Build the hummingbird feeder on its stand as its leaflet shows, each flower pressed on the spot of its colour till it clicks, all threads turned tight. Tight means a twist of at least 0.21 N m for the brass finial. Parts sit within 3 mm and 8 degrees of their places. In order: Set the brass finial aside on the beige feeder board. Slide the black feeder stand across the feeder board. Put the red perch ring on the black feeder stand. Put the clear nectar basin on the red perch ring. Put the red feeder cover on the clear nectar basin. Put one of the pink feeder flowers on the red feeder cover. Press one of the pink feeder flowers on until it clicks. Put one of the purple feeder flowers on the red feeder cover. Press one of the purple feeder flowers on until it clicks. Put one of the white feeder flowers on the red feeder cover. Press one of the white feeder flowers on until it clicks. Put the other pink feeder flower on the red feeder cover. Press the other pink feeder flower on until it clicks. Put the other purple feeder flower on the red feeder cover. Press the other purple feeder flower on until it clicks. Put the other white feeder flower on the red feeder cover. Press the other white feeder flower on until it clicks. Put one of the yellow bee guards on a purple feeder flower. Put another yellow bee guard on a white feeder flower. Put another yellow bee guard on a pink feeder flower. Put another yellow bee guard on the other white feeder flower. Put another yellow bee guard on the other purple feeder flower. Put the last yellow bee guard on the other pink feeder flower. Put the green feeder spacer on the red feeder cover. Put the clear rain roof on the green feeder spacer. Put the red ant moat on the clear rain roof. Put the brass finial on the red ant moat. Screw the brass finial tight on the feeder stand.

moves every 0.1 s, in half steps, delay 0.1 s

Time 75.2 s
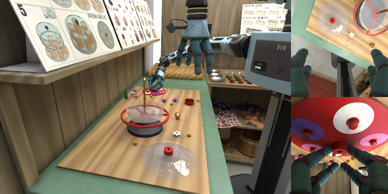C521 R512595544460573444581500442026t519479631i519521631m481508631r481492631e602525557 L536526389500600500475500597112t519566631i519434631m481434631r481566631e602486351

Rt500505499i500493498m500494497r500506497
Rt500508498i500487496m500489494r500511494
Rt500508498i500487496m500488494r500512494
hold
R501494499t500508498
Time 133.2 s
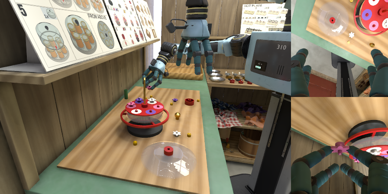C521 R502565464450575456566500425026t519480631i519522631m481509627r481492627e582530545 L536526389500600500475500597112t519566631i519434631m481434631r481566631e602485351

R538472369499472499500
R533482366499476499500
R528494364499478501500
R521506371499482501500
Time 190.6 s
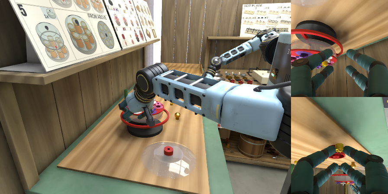C521 R577590497447575460561500420012t518486631i519514631m481510629r481490629e673513513 L488569391471574561410500456024t518520631i519480631m481480631r481521631e556528301

hold
hold
R495476491
R485452481
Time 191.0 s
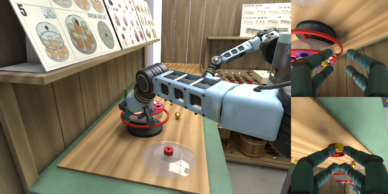C521 R576589497447574460561500420012t518486631i519514631m481510629r481490629e673513513 L488569391471574561410500456024t518520631i519480631m481480631r481521631e556528301

R467432457500498500500e493502504
R448424436
R432426419
R424432410499498501500
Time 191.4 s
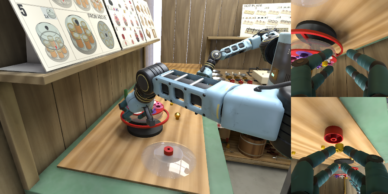C521 R570579490447575459561500421012t518486631i519514631m481510629r481490629e673513514 L488569391471574561410500456024t518520631i519480631m481480631r481521631e556528301

R419440404
R416446401499498501500
R416450398
R415454396499498501500
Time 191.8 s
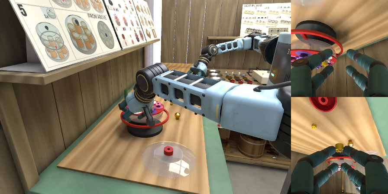C521 R558570477448575459562500422012t518486631i519514631m481510629r481490629e660518519 L488569391471574561410500456024t518520631i519480631m481480631r481521631e556528301

R413460398t500504499i500494498m500499500r500502500
R412464396m500498500
R412468396i500493497m500497499r500503499e355538482
R413472395500498500500t500504499i500493498e353528468
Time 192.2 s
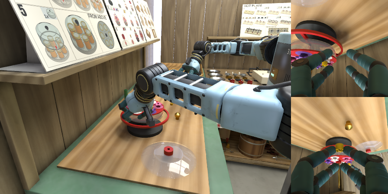C521 R542563458449575457563499422011t518487631i519514631m481509629r481492629e638527521 L488569391471574560410500456024t518520631i519480631m481480631r481521631e556528301

R412478393t500503499i500495498m500501500r500499500e355520456
R412482393i500497499m500502501r500498501e364518445
R411488395t500502499m500503501r500497501e370510434
R412496396500500503500i500498499m500503501r500497501
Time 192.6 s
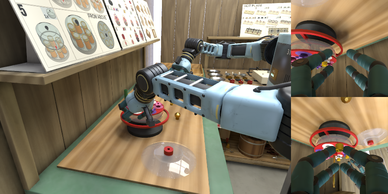C521 R526559440450575457564499423011t518487631i519514631m481509629r481492629e614531515 L488569391471574561410500456024t518520631i519480631m481480631r481521631e556528301

R421508407500498503500t500501500i500498500m500503501
R433518420t500502500i500497500m500501501r500499501
R452526444t500504499i500493498m500497499r500503499
R468528464i500494498m500497499r500503499
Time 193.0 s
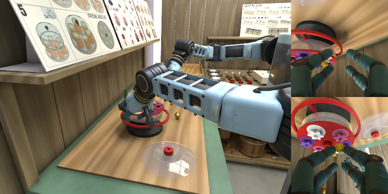C521 R513560425450575456565499424012t518486631i519514631m481511630r481489630e596533503 L488569391471574561410500456024t518520631i519480631m481480631r481521631e556528301

R485522484t500503499i500495498m500499499r500501499
Ri500497499m500501501r500499501
R500506500t500502500m500502501r500498501
R501502501i500498499m500502501r500498501
